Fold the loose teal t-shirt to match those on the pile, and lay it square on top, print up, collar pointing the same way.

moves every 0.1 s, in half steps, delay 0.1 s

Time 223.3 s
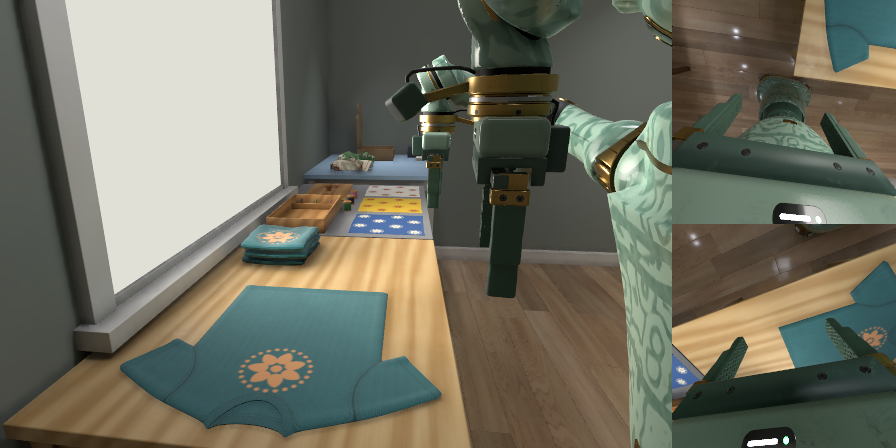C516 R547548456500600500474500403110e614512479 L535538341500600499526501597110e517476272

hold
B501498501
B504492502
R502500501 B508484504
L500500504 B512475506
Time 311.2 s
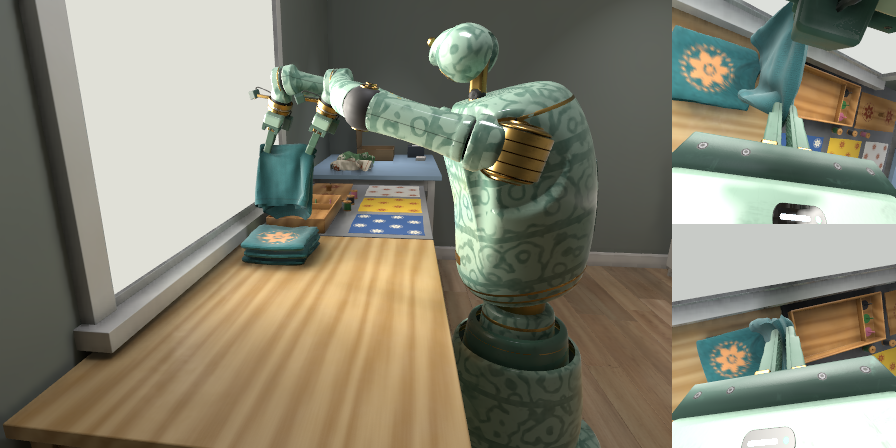C516 R448536576467589531515472595008e525498601 L479537571459585531515473595008e516504484

hold
R504506509504500500500 L504506509503498502500
R506514518507500500500 L506512520510498503500
R506520520508500498500 L507516523512498503500
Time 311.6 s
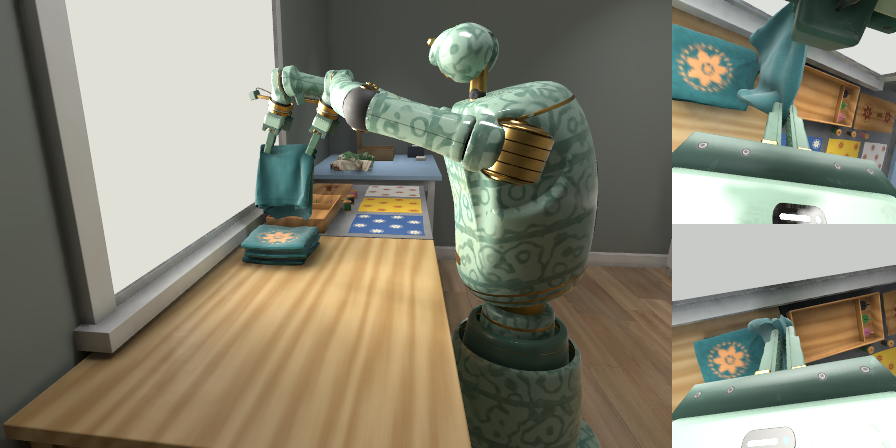C516 R449537577467589533515470594008e525498602 L479538572458585532515471595008e516504485

R506520518510500499500 L505518519511498502500
R505522515510500499500 L504520516511498502500
R506524513510500499500 L505522515511498502500
R504526512511500497500 L504526512512500500500
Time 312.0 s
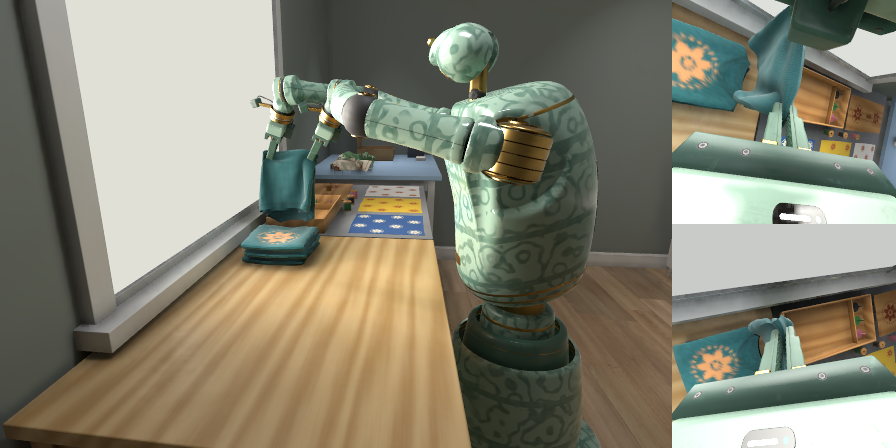C516 R450542581468587539515464592008e525500604 L480542577456581538514464592008e515508485

R502530508511500497500 L505530510513500498500
R502534508513500498500 L504532509513500498500
R502534508512500500500 L502532508511500497500
R501532505510500499500 L503532507508500498500
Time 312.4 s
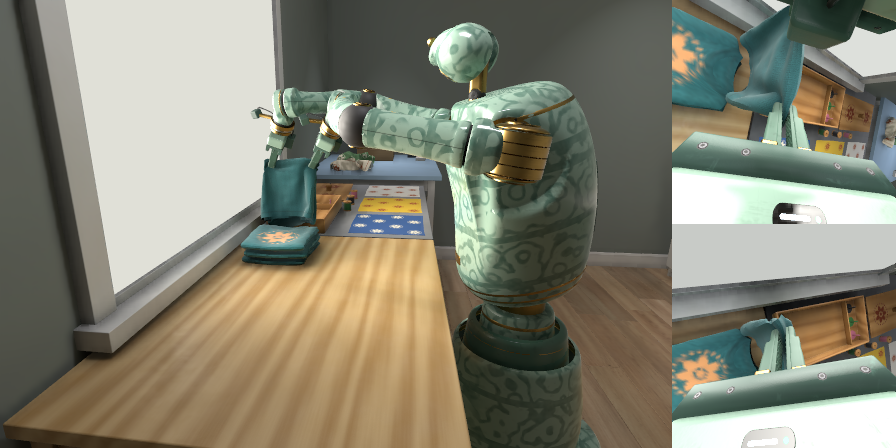C516 R450549583469583546514456589008e524503604 L480549579456578545514457589008e513513483

R502530501 L503530502507500500500
R500526493503500499500 L500526493
R499524483 L499524483
R497520470 L496520472
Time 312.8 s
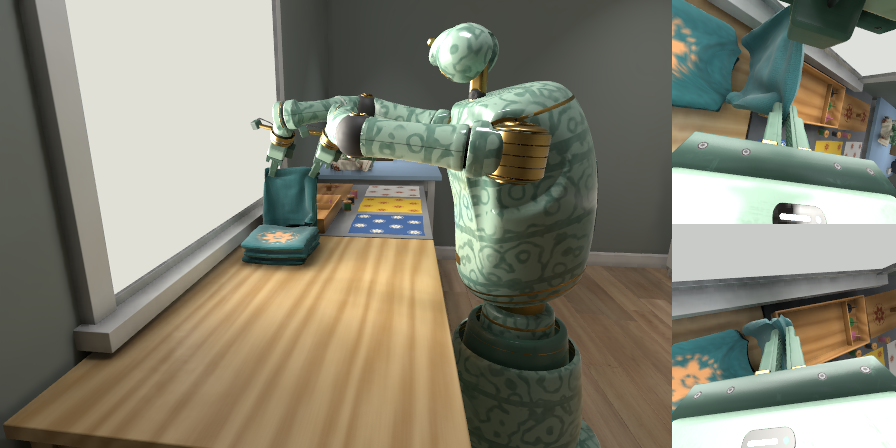C516 R450556583470582549514453587008e523506603 L480556579457576548514453587008e511518481

R494514464 L496514465
R493508461 L495508462
R493506461 L494504459499502497500
R494502459 L494502459498502496500
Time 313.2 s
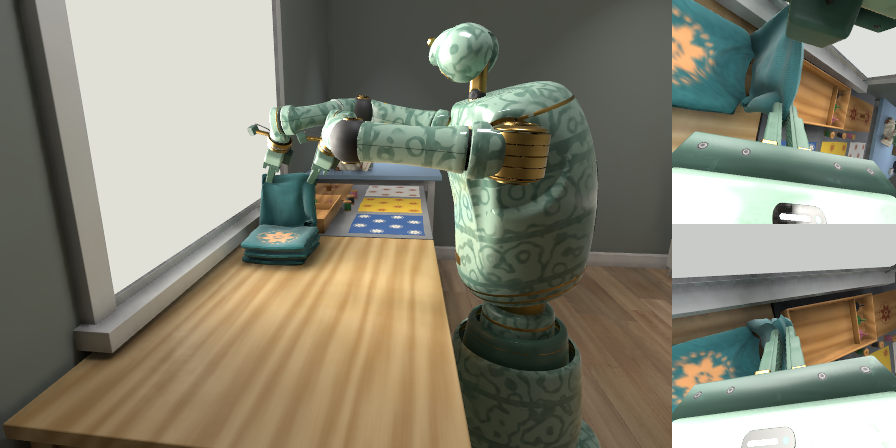C516 R449559575470582549514453587008e520508598 L479559571457576548514453587008e508520474

R494502456499498502500 L494502456498502496500
R494500456497498501500 L494502456
R492502455497500501500 L492502455497502498500e491494457
R493504454 L492504455
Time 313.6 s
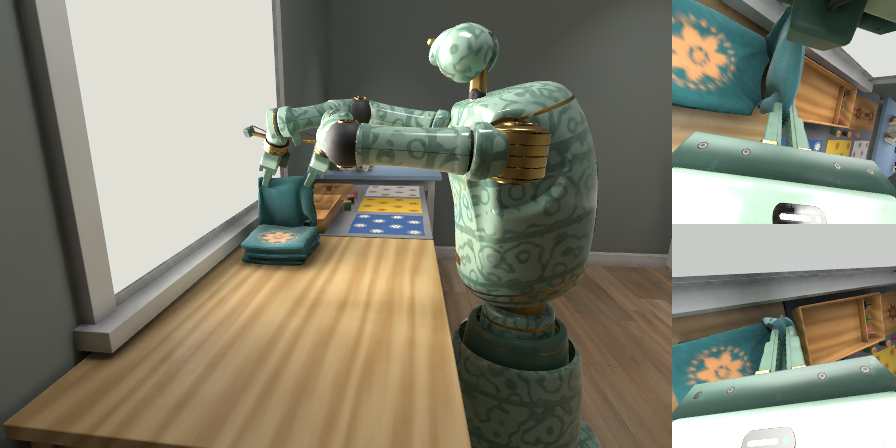C516 R447559566470583547513454588008e518509591 L478560562459578548514454588008e506520465

R495508455499500502500 L495506455497500501500
R494510456497500501500 L495510455497500501500
R493512458496500502500 L494512456496500500500
R493514458496500502500 L493516458
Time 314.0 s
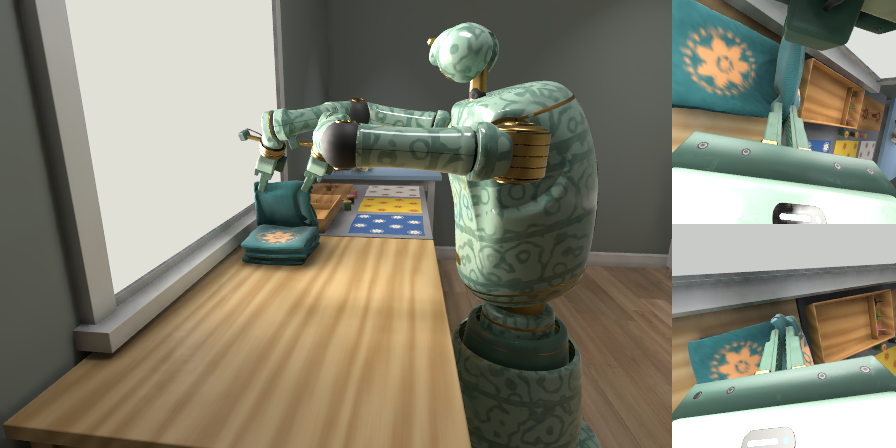C516 R446562557470583546514456589008e516510583 L476561553460579546514456589008e504520457

R495514462 L494516464497500501500
R497510475 L497510477
L501502491
hold
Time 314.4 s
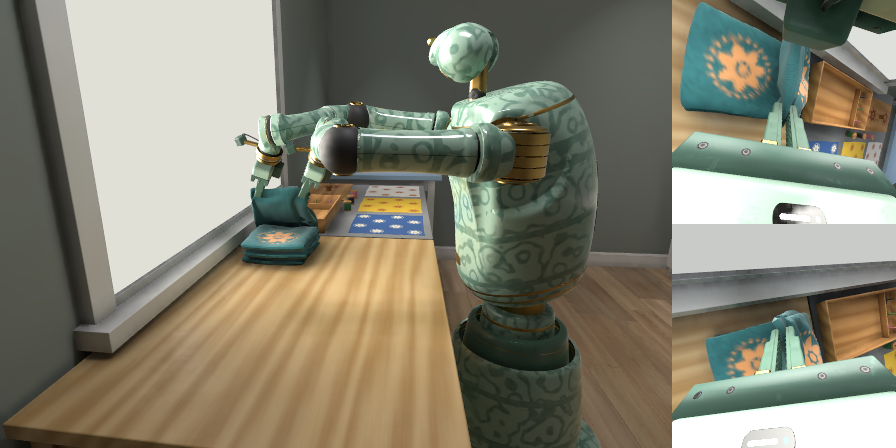C516 R445564550469584545514457589008e514512576 L475564546460580545514457589008e504522450

hold
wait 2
L502498501
R501498503
hold
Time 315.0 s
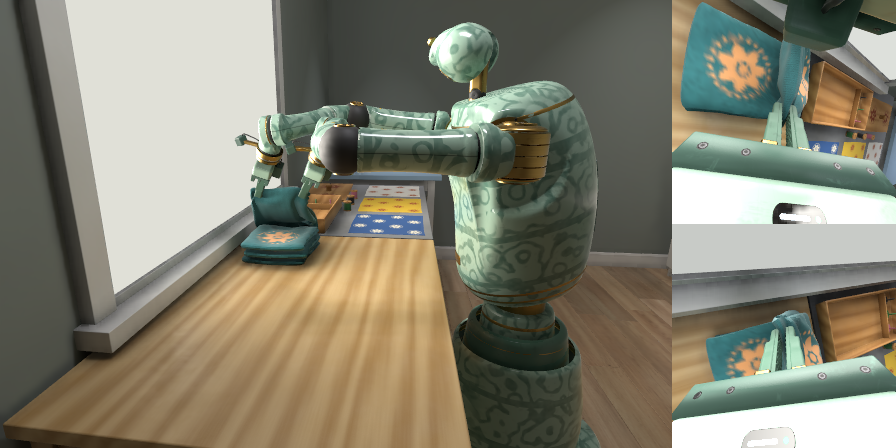C516 R445564550469584545514457589008e514512576 L475564546460580545514457589008e504522450

R502498501
hold
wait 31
R498506485497498501500e498498487 L499506486499498502500
R497514470496498500500 L496514472496498502500
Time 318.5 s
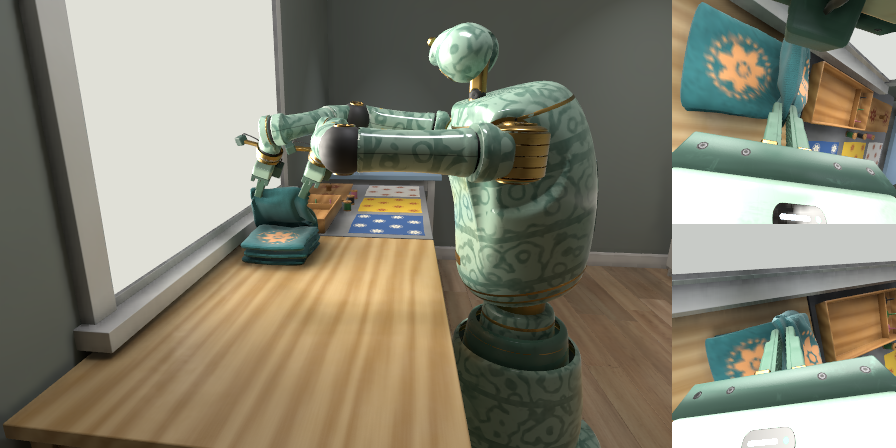C516 R445564551469584545514457589008e514512577 L475564546460580545514457589008e504522450

R497520463 L496520465
R496522465497500501500 L496522467497500501500
R495524469 L497524470
R496524472 L496526472497500501500
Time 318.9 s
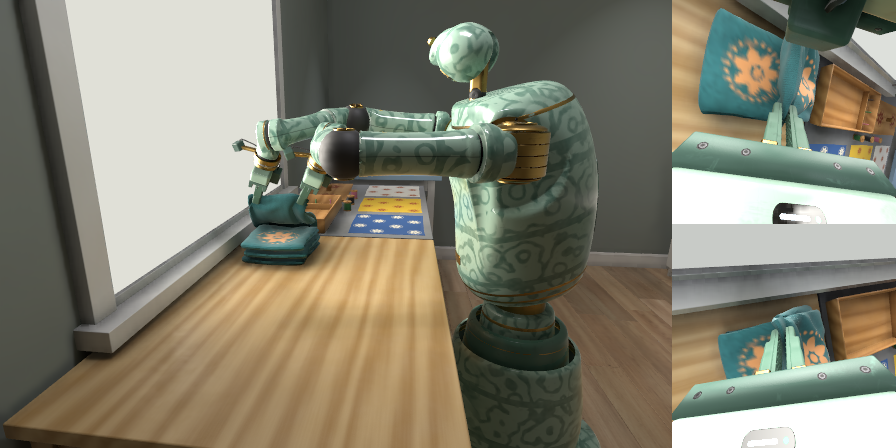C516 R444568544469585543514459590008e514515571 L475568540459581543514459590008e504523445

R496526472497500501500 L496526472
R497526475 L497524475497500501500
R497524477 L497524477
R497526477499500502500 L497524477497500501500
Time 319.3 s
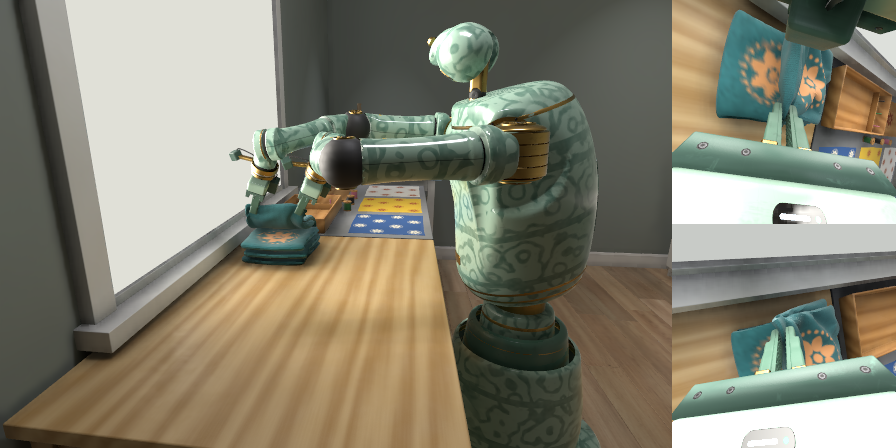C516 R443574538469586541514461591008e513519565 L474574534459581541514461591008e504527440

R496526479496500502500 L497526477
R496526479 L496526479497500501500
R497524482 L498526480
R498526480497498501500 L499526483497500501500
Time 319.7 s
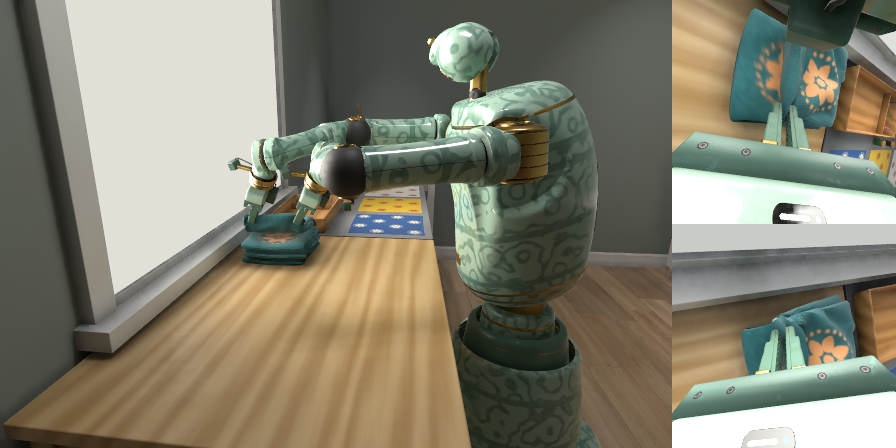C516 R442580534469586540514463592008e514523560 L473580530458582540514463592008e505530437

R499526483 L499526483
R499526486497500501500 L499526486
R500516493 L499516490
hold
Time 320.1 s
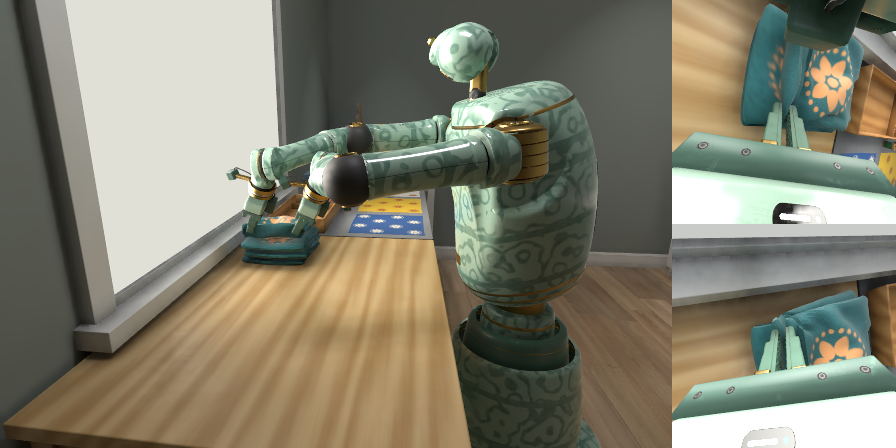C516 R442585530469587538514464592008e514527555 L472585526458582539515464592008e506533434

L502498501497498501500
L502498501
L500500500500500500500
L501500498
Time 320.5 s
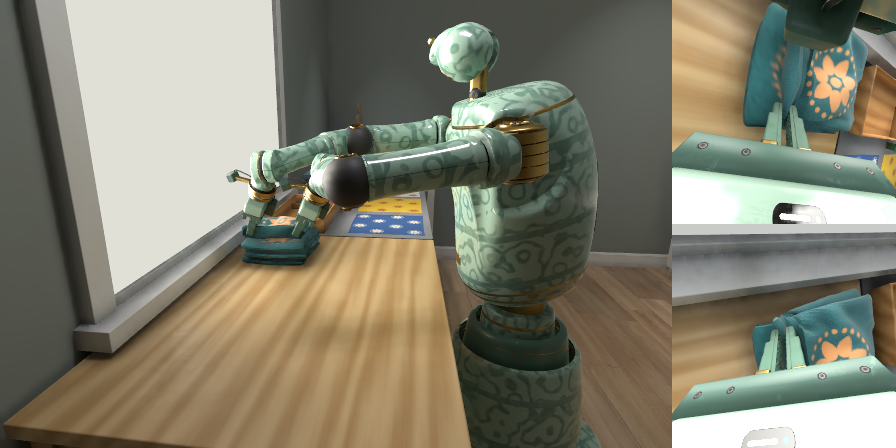C516 R442586530468587538514464592008e514527555 L472586526458582538514465593008e506534434

hold
hold
R500498496 L499496497
R498496492 L500494493
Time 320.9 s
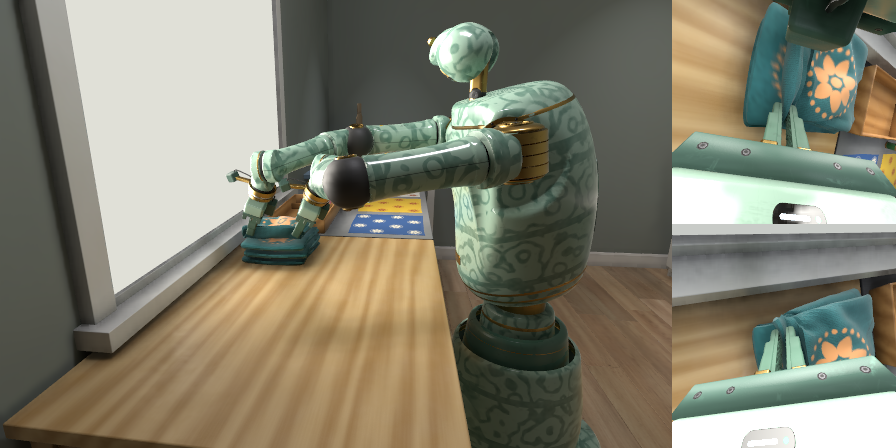C516 R442586530468587538514464592008e514527555 L472586526458582538514464592008e506534434

R498496487 L500494488
R499496486501500503500 L499494486
R499496483 L499496483
R499498483 L500496481
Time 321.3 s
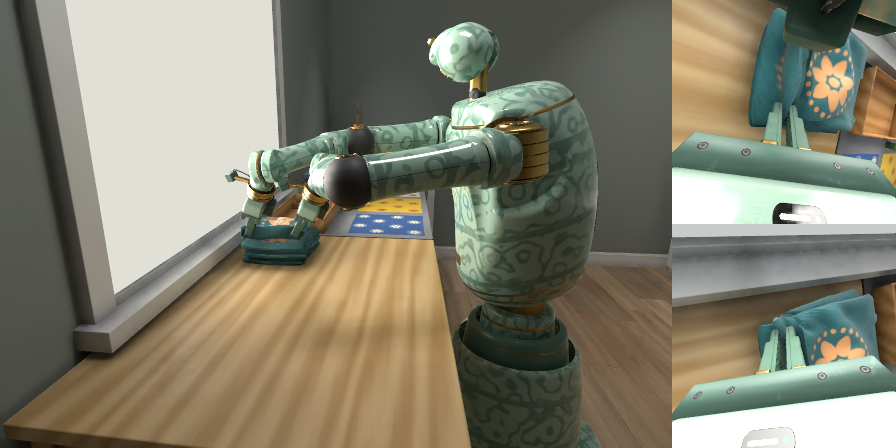C516 R441585527468586539514464592008e515527552 L472585523458582538514464592008e506533432

R499502483498500499500 L500500481497500501500
R499502483497500501500 L499502483e500490488
R498502485 L499504486e501492491
R498502487 L500502488498500499500e502498492
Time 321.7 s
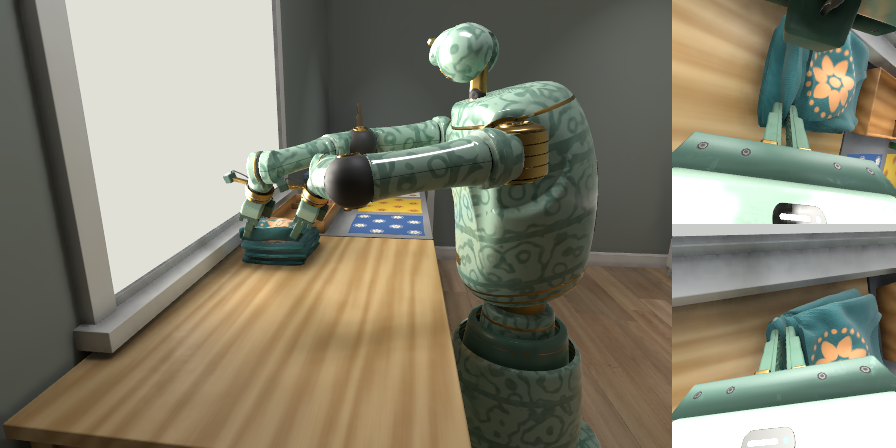C516 R441586524468587538515465593008e516529547 L472586520458583537514465593008e507532429

Le502500497
hold
R500502500497500501500 L500500500
hold
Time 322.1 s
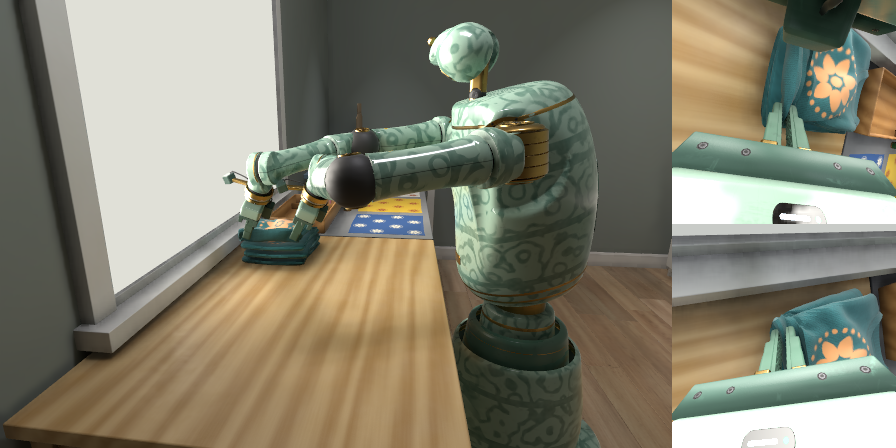C516 R441586522468587538515465593008e517529544 L472586519459583537514466593008e507532428

hold
R499498497497500501506 L500498496496500502506
R498498492495500501517 L499498490493500503517
R497498489493500500500 L500498488492500502500
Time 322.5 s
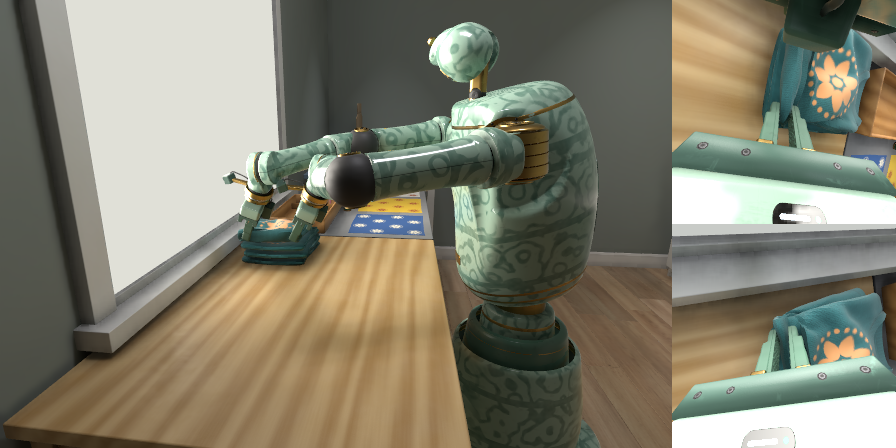C516 R441586522467588536515467593025e517529544 L471586518458583536515467593024e507532428

R499496490493500500505 L500498488492500502505
R500496488492500502500 L500498488492500502500
R498496487492500502500 L498498487492500502500
R498496485492500502500 L499496486490500501500
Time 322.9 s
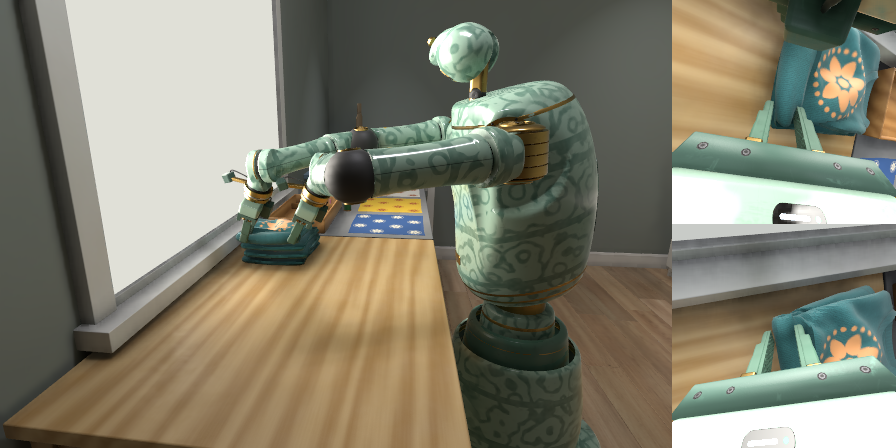C516 R440586519467589531515473595030e517529545 L471586515457585531515473595030e507530428

R499496483492500502503 L499496483490500501503
R497494482489500503500 L499494483490500501500
R496494484489500503500 L497494482492500502500
R498492485490500501500 L498492485492500502500
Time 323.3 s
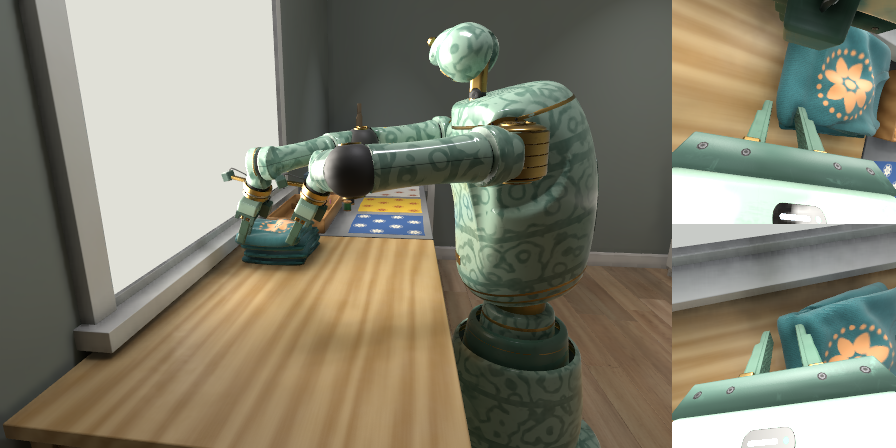C516 R440585516466591525515479597033e517528545 L470585512456586525515480597033e507528428

R499490486492500502504 L499490486490500501504
R502484489492500502500 L501484491490500501500
R501478494492500502500 L501478494492500502500
R503468495492498502500 L503470495492500502500
